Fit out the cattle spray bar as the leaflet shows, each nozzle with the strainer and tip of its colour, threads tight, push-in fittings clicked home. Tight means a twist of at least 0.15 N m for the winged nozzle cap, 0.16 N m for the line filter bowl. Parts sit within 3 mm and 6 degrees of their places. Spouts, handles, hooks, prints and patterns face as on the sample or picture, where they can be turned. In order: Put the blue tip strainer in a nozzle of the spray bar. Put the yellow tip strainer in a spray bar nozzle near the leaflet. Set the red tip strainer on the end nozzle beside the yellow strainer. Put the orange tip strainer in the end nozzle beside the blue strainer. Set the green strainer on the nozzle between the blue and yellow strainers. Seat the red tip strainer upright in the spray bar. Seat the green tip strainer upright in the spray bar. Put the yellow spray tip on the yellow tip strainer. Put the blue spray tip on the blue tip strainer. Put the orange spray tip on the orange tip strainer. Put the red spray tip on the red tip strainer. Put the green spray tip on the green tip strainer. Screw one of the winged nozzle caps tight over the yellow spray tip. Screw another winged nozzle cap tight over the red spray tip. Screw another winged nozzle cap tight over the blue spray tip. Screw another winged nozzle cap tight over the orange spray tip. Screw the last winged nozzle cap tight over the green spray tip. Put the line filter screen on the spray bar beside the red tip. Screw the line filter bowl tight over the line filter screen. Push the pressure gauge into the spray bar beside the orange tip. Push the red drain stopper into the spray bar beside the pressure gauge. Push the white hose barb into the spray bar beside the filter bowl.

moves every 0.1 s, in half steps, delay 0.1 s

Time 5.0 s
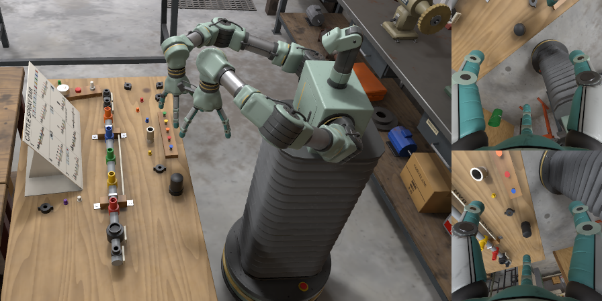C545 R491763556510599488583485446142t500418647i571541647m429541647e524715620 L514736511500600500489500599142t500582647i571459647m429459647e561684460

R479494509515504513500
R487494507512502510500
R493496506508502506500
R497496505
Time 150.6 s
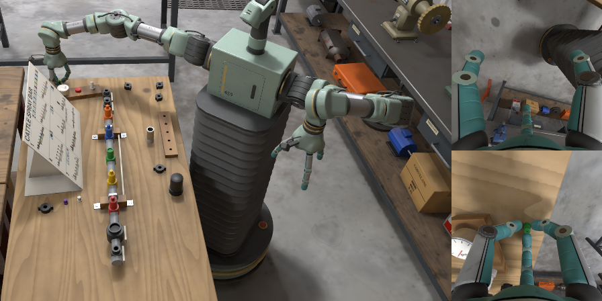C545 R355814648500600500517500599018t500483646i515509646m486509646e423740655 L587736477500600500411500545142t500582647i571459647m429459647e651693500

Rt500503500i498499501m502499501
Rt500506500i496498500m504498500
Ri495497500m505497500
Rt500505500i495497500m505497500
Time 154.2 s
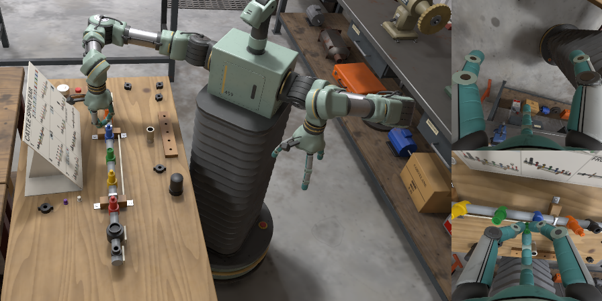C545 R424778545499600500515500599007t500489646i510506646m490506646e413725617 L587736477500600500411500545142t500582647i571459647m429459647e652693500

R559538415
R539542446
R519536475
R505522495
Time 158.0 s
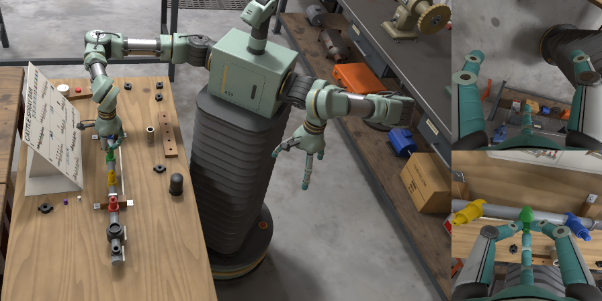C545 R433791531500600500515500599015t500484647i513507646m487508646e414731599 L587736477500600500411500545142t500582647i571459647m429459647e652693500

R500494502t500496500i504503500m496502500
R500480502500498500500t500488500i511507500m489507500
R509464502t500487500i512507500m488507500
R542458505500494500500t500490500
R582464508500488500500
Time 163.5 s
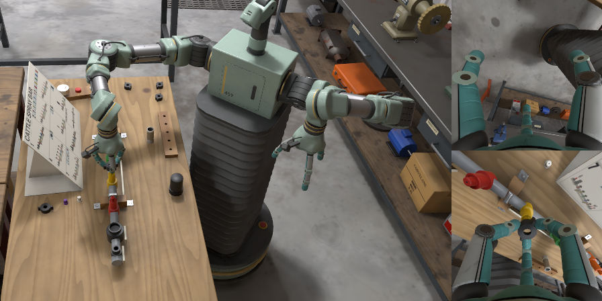C545 R439784503500600500463500593028t500479646i520511646m481511646e424722572 L587736477500600500411500545142t500582647i571459647m429459647e652693500

hold
hold
Ri486494494
R500500502t500512495i483493493m516492492
R502508502t500516493i479490490m520489489
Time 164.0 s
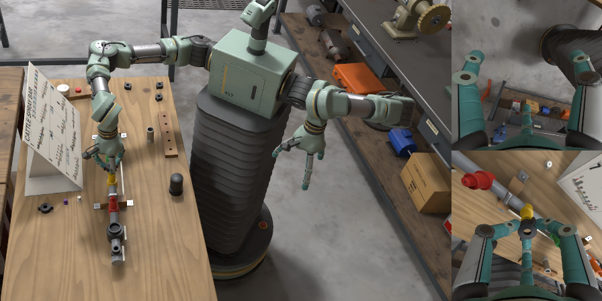C545 R439785503500600500463500593028t500479646i520511646m481511646e424723572 L587736477500600500411500545142t500582647i571459647m429459647e652693500

R502518502i479489488m521489488
R502528502
R502534502i479488488m522489488
R500534502
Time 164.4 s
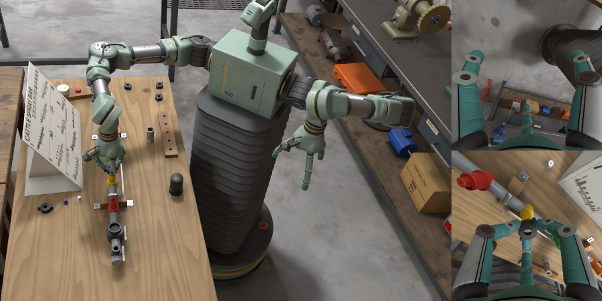C545 R440788503500600500463500593027t500480646i519512646m481511646e424725572 L587736477500600500411500545142t500582647i571459647m429459647e652693500

R501530504
R500518502
R501508504
hold
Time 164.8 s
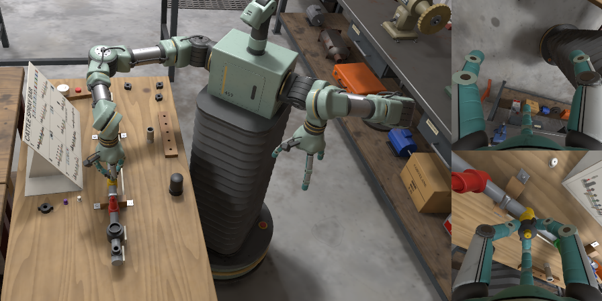C545 R440793503500600500463500593027t500480646i519511646m481511646e424728572 L587736477500600500411500545142t500582647i571459647m429459647e652693500

hold
hold
R501502504500546500500
R501502504500592500500
R501502504500626498500
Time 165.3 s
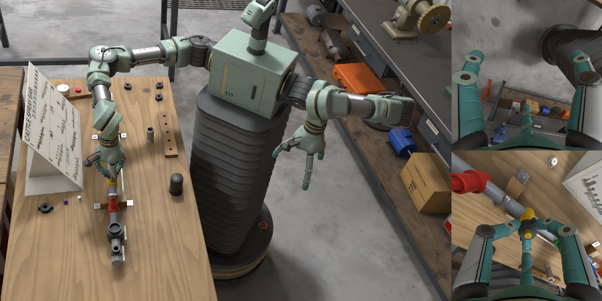C545 R440793503500600499468500595027t500480646i519511646m481511646e424728572 L587736477500600500411500545142t500582647i571459647m429459647e652693500

R501502504500634498500i478490489
R501502504500636500500
R501500504502636500500
R503500503502638500500
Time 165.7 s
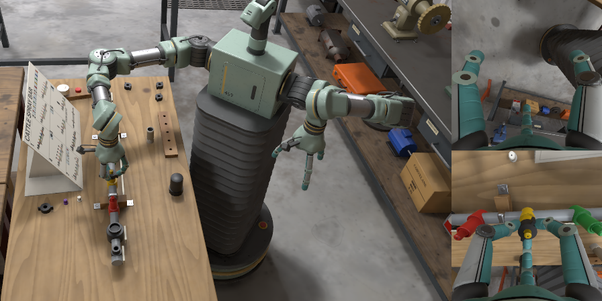C545 R439794503500600499544501590027t500480646i520511646m482512646e423732572 L587736477500600500411500545142t500582647i571459647m429459647e652693500

R503500503500638498500
R503500503500638500500t500516492i477491488
R503498503500630500500
R503498503500604500500
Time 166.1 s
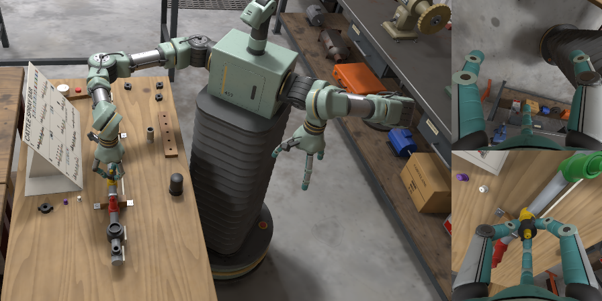C545 R439794503500600499596500529027t500480646i520510646m482512646e423736572 L587736477500600500411500545142t500582647i571459647m429459647e652693500

R503498503500570500500
R503496503500536500500i475494488m516484489
Ri474497488m514482489
Ri473498488m513480490
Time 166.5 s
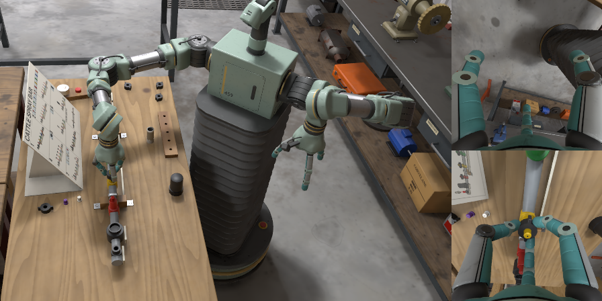C545 R439794503499600500598501480027t500480646i522507646m486516645e424738572 L587736477500600500411500545142t500582647i571459647m429459647e652693500

hold
Rt501516493i472499488m512479490
Rt501512495i479496491m512487492
Rt500504498i493500498m503494498
R503494503t500499500i501500500m500501500
Rt500498500i502501500m498501500
Rt500498500i503502500m498501500
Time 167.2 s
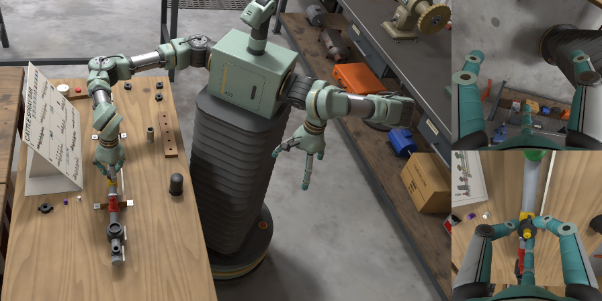C545 R439794503499600500598501479029t500478646i522507646m485516646e424738572 L587736477500600500411500545142t500582647i571459647m429459647e652693500

Rt500498500i502502500m498501500
R500496502500502500500t500499499i501501500m498501500
hold
R500496502t500497500i501502500m496501500
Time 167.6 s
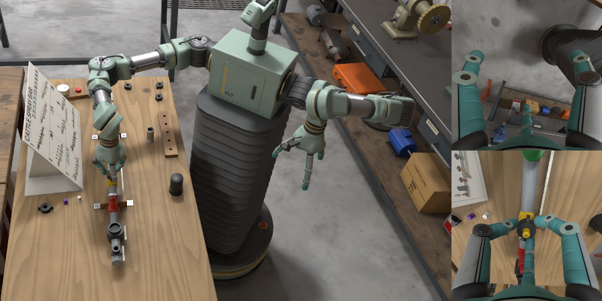C545 R440794503499600500598501478034t500475647i525508646m483518646e424738572 L587736477500600500411500545142t500582647i571459647m429459647e652693500

R500484502t500495500i502504500m494500500
R500468502500498500500i502505501m493498501
R500448502500494500500i501505501m494498501
R499432504500486500500m496498501
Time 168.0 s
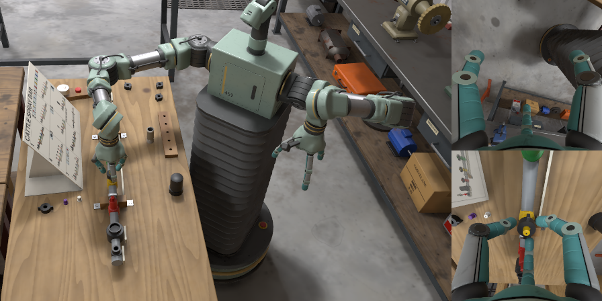C545 R440792503499600500598501478041t500471646i526512646m478518646e424737571 L587736477500600500411500545142t500582647i571459647m429459647e652693500

R488420509500474500500t500499500
R472416512500466500500m499499500
R448432522500460498500
R428454526500460498500
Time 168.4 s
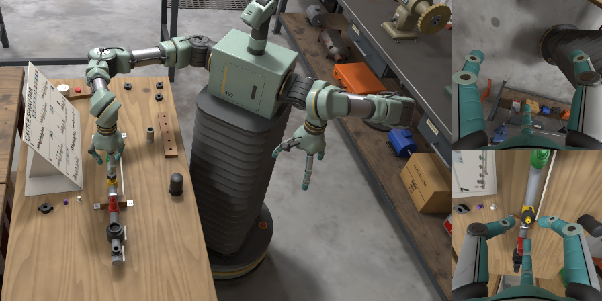C545 R438779503499600500600501491044t500470646i526515647m474516647e423728572 L587736477500600500411500545142t500582647i571459647m429459647e652693500

R419480531500462500500
R422494528500464500500
R444508523500472500500
R466514514500480500500
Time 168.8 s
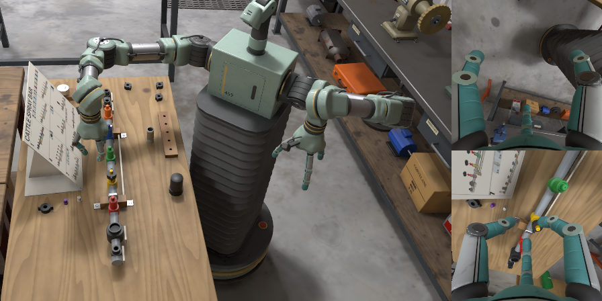C545 R425774508500600500599500515044t500470646i526515647m474515647e421723578 L587736477500600500411500545142t500582647i571459647m429459647e652693500

R487512507
hold
hold
hold
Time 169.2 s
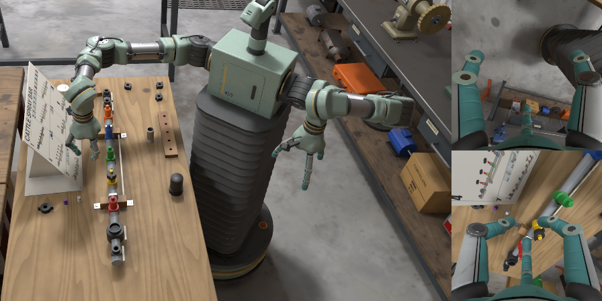C545 R420776509500600500597500523044t500470646i526515647m474515647e420724580 L587736477500600500411500545142t500582647i571459647m429459647e652693500

B503502502
B511508508
B522516516
B532524524
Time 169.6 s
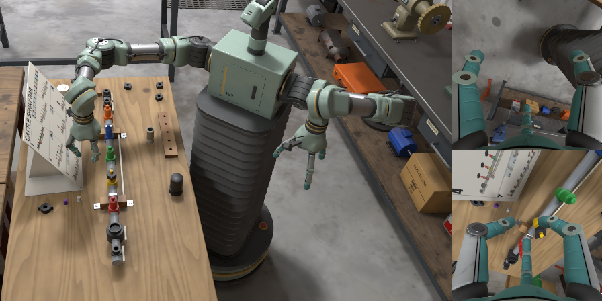C545 R421776505500600499597500524044t500470646i526515647m474515647e421724576 L589735476500600499410501544142t500582647i571459647m429459647e653693499

B540529530
B544533533
B544533533
B540530530
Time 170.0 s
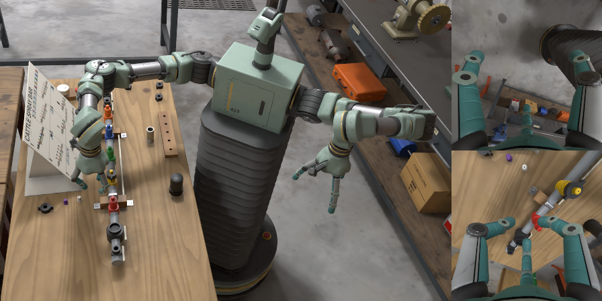C545 R435777470500600501594500533044t500470646i526515647m474515647e427724545 L604736455500600501407500536142t500582647i571459647m429459647e664693488

B532524525
B523517518
B511508509
hold
